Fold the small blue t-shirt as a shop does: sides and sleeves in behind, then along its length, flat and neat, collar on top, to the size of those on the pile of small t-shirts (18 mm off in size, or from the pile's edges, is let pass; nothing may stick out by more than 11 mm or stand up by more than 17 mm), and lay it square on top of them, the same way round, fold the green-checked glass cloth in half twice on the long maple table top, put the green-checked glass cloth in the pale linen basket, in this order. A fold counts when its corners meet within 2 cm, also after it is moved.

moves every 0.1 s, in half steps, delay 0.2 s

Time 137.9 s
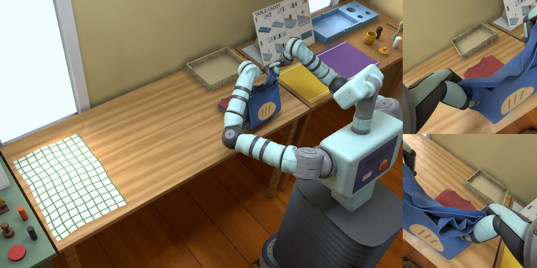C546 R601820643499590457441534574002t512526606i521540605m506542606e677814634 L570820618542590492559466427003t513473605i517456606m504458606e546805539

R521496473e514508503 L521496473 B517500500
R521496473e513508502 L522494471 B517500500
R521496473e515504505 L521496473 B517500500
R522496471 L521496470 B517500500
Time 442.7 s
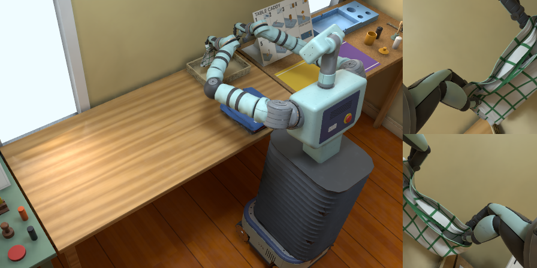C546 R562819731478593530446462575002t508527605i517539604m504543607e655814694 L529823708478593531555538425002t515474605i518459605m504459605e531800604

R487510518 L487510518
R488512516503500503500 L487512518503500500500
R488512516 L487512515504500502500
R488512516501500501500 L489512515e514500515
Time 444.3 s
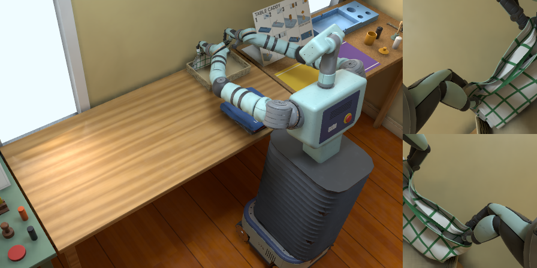C546 R553837745475590535447457573002t508527605i517539604m504543607e648815690 L520840721474590535553544427002t516473605i518459605m504459605e541806613

R512518484497500497500 L511516485497500497500
R513516482496500496500 L511514485497500497500
R513514482 L511512485496500498500
R513510482496500498500 L511510485496500498500
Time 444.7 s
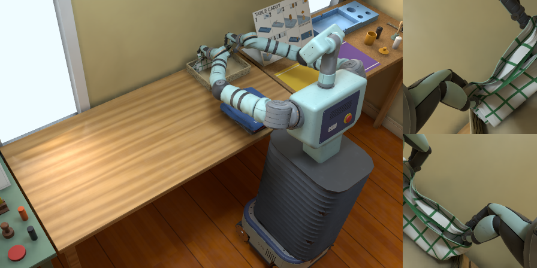C546 R555842742476591533447459574002t508527605i517539604m504543607e650818690 L521846719476591533554541426002t516473605i518459605m504459605e540809612

R513508482496500498500 L509506486497500497500
R512506484497500497500 L509504486497500497500
R511504485 L508502488
R510504488499500499500 L508502488499500499500e497496500
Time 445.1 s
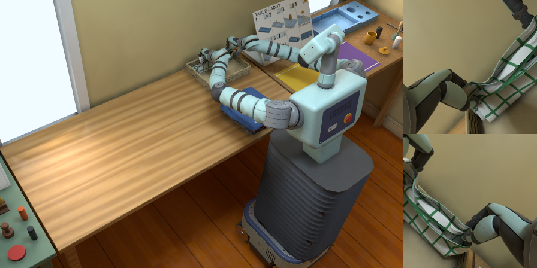C546 R557845738477593530446462575002t508527605i517539604m504543607e653821690 L523849716477592531554538425002t516474605i518459605m504459605e539811610

R509502489 L507500490
R507500490499500499500 L505498493499500499500
L503498494
hold
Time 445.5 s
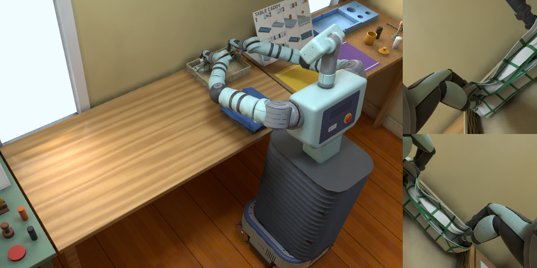C546 R559847736479593530445463575002t508527605i517539604m504543607e655823690 L525850714478593530555537425002t516474605i518459605m504459605e537811609

hold
hold
R504498496 L503498494
R507500493497500500500 L506500492499500499500
R507504490 L507502490496500498500
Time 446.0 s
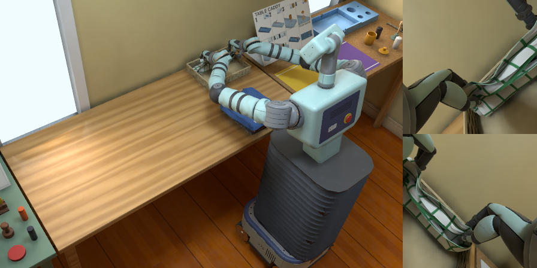C546 R559847735479593529445464576002t508527605i517539604m504543607e655823690 L525850714479593529555536425002t516474605i518459605m504459605e537811609

R510506488497500497500 L510504488496500498500
R511506485496500496500 L512504486497500497500
R511508485 L511504485497500497500
R511510485496500498500 L509506486494502497500
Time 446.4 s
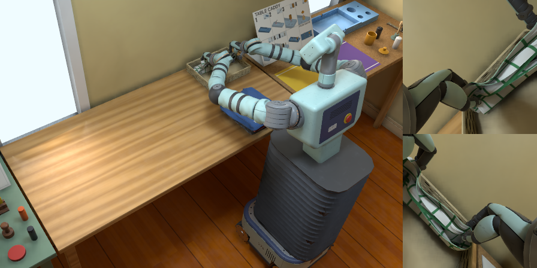C546 R561849733480594527445467576002t508527605i517539604m504543607e656824690 L526852712480594527555533424002t516474605i518459605m504459605e537811608

R512510486494500497500 L509508486494500497500
R510508488496500496500 L509508486497500497500
R509510486496500496500 L509506486496500496500
R511510485494500497500 L509506486494500497500
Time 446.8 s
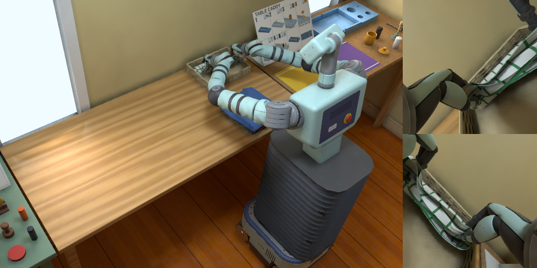C546 R563852730482596524444470577002t508527605i517539604m504543607e658826690 L528854709482596524556530423002t516474605i518459605m504459605e536812606

R511510485496500498500 L509506489496500498500
R510512488497500497500e503500500 L509506489497500497500
R509512489496500496500e501500501 L509506489496500496500
R508512488494500497500e500504500 L507508490494500497500
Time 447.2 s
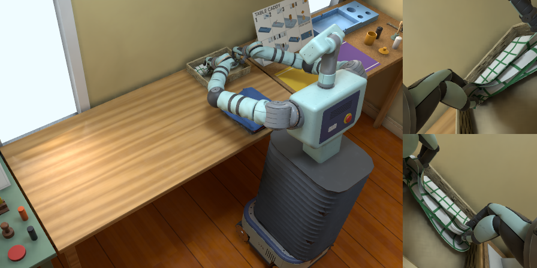C546 R565855727485597521443474578002t508527605i517539604m504543606e659828689 L530856707485597521557526422002t516474605i518459605m504459605e535813605

R508512488494500497500 L507510490494500497500
R507512490496500496500 L506510492496500496500
R506512492497500497500 L506510492497500497500
R506508495497500497500 L505506493497500497500
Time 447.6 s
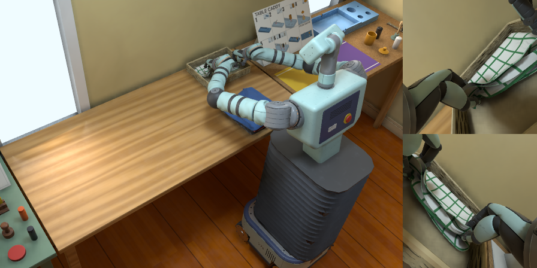C546 R567858725487598517443479579002t508527605i517539604m504543606e660829689 L531859705487598517557521421002t516474605i518459605m504459605e535814605

R504506496 L503504494
hold
hold
hold
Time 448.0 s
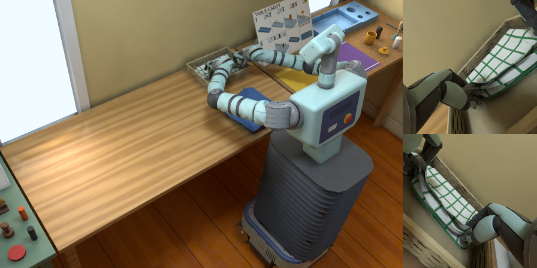C546 R567861724489598516442481579002t508527605i517539604m504543606e660830689 L532861704489598516558519421002t516474605i518459605m504459605e535815605

R503496497
R501496499 L500496500
R500498500 L499498501497500500500
R499500501497500500500 L499498501
R497500503 L497500503499500499500
R497500503 L497500503497500497500
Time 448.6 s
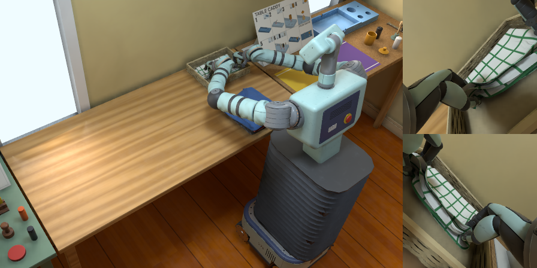C546 R567861724489598516442481579002t508527605i517539604m504543606e660830689 L532861704489598515558518420002t515474605i518459605m504459605e536815605

R500502503 L499502501
R501502501499500499500 L501502501499500499500
R501502499 L500502500
R501502499 L501502499
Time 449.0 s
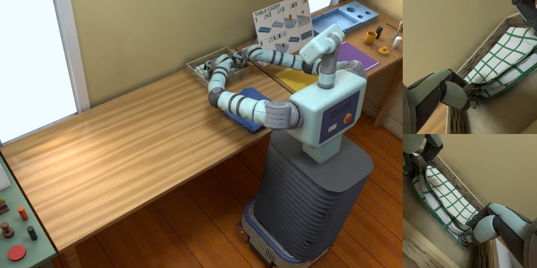C546 R566862725489598514442482580002t508527605i517539604m504543606e659830688 L531862705491599513558516420002t515474605i518459605m504459605e537815606

R501504499 L500504497
L500502497
hold
hold
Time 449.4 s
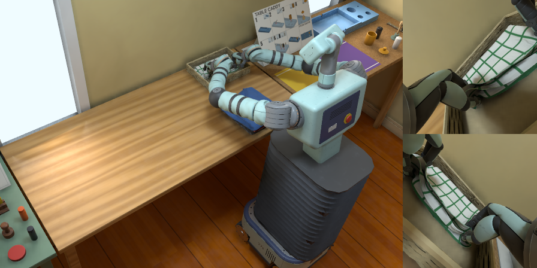C546 R566863725490599514442483580002t508526605i517539604m504542606e658830688 L531863705491599513558516420002t515474605i518459605m504459605e537815607

R501496499 L505500493499500499500t499483495i499508497m500503498
R503492497497500497500 L509500489496500498500t498490497i500500499m500496499
R503490497 L510498488494500497500t498499499i500489501m500489500
R502490496496500498500 L510498488496500496500t498502499i500487501m500489500
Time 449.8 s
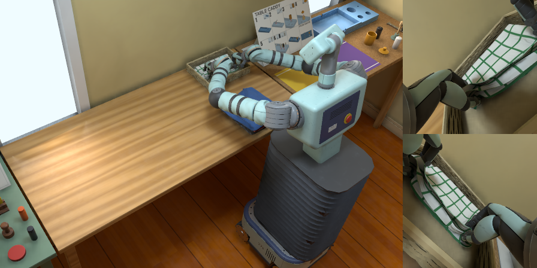C546 R567863725490599513442483580002t508526605i517539604m504542606e658830688 L531864704491599512558515420003t515474605i518458605m503459605e537815606

R503490497 L506496492497500497500t498504500i500487500m500489501
L503496494i500493499m500495501
L503496497t499501500i500498499
hold
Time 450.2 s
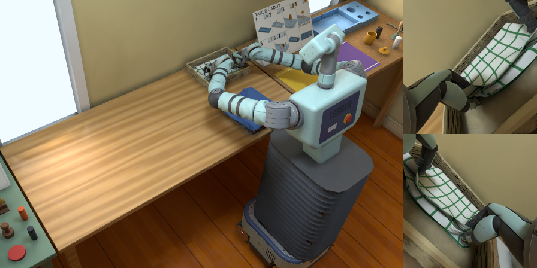C546 R567862725492599511442486580002t508527605i517539604m504542606e658829689 L533864703493599509558511420017t513475604i518446606m503446605e536815606

Li500501500
R502496496499500499500t506521493i499492496m499494496 L503496497t500505500i500496500m500495500
R503496494497500497500t505512496i500501499m499500498 L505496493499500499500t500508500i500493500m500492500
R503494494496500496500t505502499i501511502m499509500 L506496492496500498500i500493500
R506494495494500497500t505497499i502515501m501511500 L506496492494500497500
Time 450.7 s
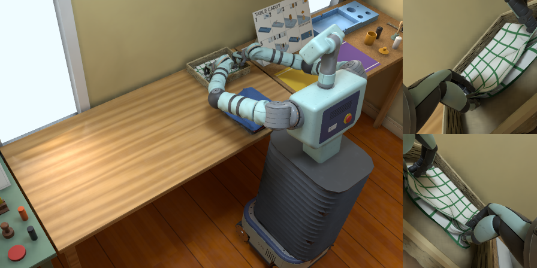C546 R567862725492599511442487580002t508526605i517539604m504543606e658829689 L533864703493599509558511419019t512476604i518445605m503445606e536815606

R504496496496500498500t504495500i501514500m501511500 L505496493
Ri500508500m500506500
R502496496t500498500i500503500m500502500 L502498496
hold
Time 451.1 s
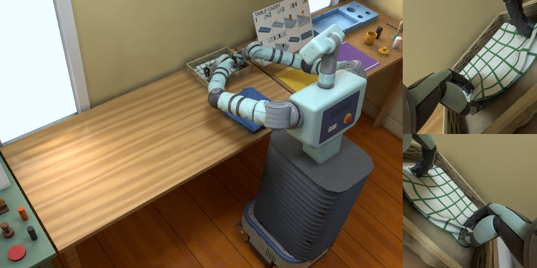C546 R568861724494600507442491581014t512526604i518552605m504553606e657828689 L534864701495600506558508419032t512483604i518438605m503438606e536815606

hold
R503496497497500497500t500499500i500501500m500501500 L503496494499500499500t500502500i500498500m500499500
R504494496496500496500t500493500i500506500m500506500 L505496493t500507500i500493500m500493500
R503494494494500497500i500507500m500507500 L506496492499500499500t500508500i500493500
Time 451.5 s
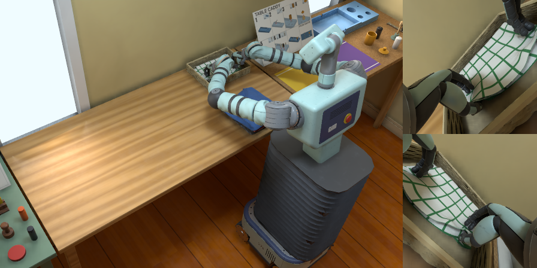C546 R567861724494600507442491581019t512524604i518555605m504555606e657828689 L534864701495600506558508419033t512483604i518438605m503438606e536815605

R503494494494500497500 L506496492
L505496493499500499500
R501496499499500499500 L503496497e503492506
hold
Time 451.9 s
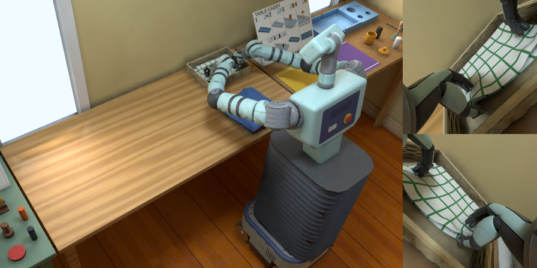C546 R568861723497600503441496581031t512518604i518561605m504561606e656828689 L535864700496600505558506419046t512490604i518431605m503431606e535815605

hold
hold
R501492499 L501492499
R501486499 L501484499
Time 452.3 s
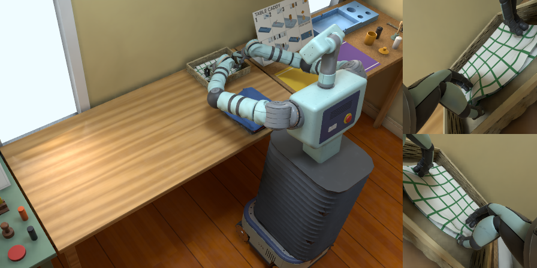C546 R568861723498600503441497581033t512517604i518562605m504562606e656827689 L535864700497600504559505419048t512491604i518431605m503431606e535814605

R503482497 L502478496
R503480497 L502474496
R500478497 L501470499
R501478499 L501470499
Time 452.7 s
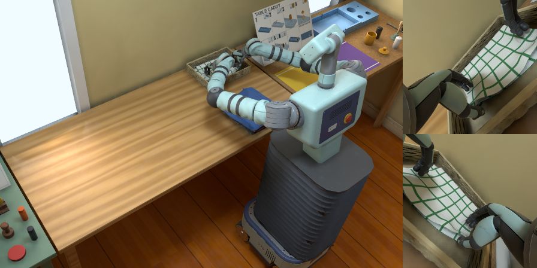C546 R568858723498600503441497581033t512517604i518562605m504562606e656827689 L535861699497600504559505419048t512491604i518431605m503431606e535813605

R503484497 L501480499
hold
hold
hold
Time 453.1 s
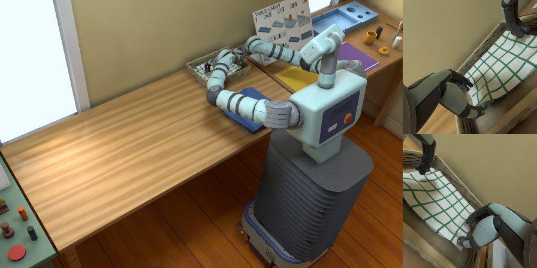C546 R568855723498600503441497581033t512517604i518562605m504562606e656825689 L535856700497600504559505419048t512491604i518431605m503431606e534811605

R501494501t500504500i500496500m500495500 L499492499499500499500t501495500i500504500m500504500
R500490503499500499500t500506500i500495500m500494500 L496486501496500498500t501489500i500510500m500510500
R498488507494500497500i500494500m500494500 L493482504494500497500t500487500i500512500m500512499
R497486508493500495500t500502500i500498500m500498500 L491482508493500495500t500492500i500508500m500505500
R497486508494500497500t501506499i500495499m500497499 L490484509493500495500i500502499m500502499
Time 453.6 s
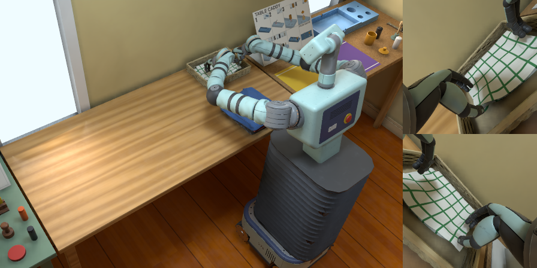C546 R568855724498600502441497581027t512520604i518559606m504559606e655825690 L534855700498600503559504419040t513487604i518435605m503434606e534810606

R495490510496500496500t500501500i500498500m500499500 L491488508493500495500t500501500i500502500m500502500
R495492513496500496500t501505499i500496499m500497499 L490490509496500496500t500497500i500503500m500504500
R495492513t500499500i500501500m500501500 L490492509497500497500i500502500m500501500
R494494511499500499500i500501500m500501500 L488494511t501490498i500506498m500503499
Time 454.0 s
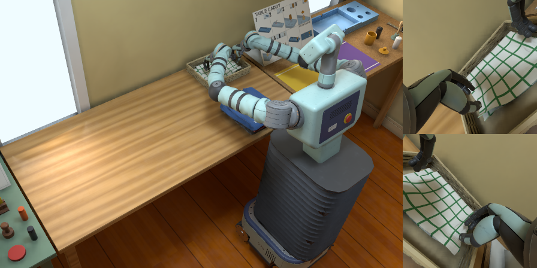C546 R567853726502600497441503581017t513525604i518554605m504555605e652821689 L532853702501600497559497419025t513480604i518442605m503441605e537807609

R492496512499500499500m500501500 L488494511499500499500t500501500i500500501m500501500
R494494511497500500500 L490496509499500499500t500497499i500502500m500502500
R497496508 L491496505497500500500t499503501i500498501
R498496504500500500500 L499496501
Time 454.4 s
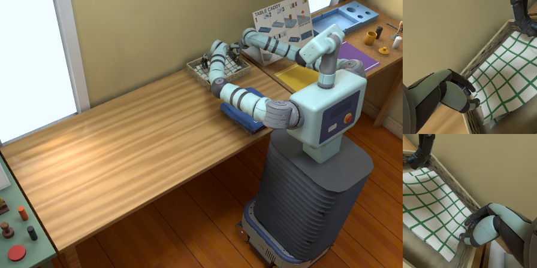C546 R565852729503600495441506581018t513524604i518555605m504555605e648818689 L529852705504600495558494419016t513474604i518447604m503444605e540806613

hold
hold
hold
L503496494503500500500t500505500i500494500m500494500
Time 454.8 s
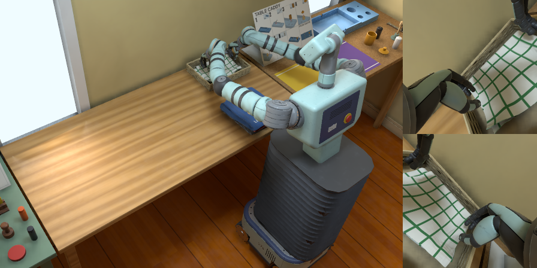C546 R564852731504600494441507581019t513524604i518555605m504555605e646816688 L528852706504600494558493419019t512477604i518445605m503445605e542805615

L507498490504500502500t500511500i500489500m500488500
R502496496 L509498486505500506500i500489500
L512500484508500506500
L513500482508500506500
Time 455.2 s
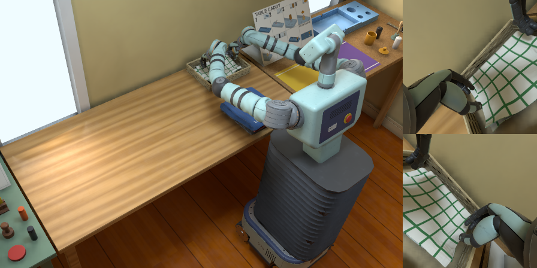C546 R564852731504600494441507581019t513524604i518555605m504555605e646816688 L529852705503600496558495419033t512483605i518438606m503438605e540806613

L513500482508500506500
L513502482508500506500
L513500482508500506500
L513502482508500506500e488504484
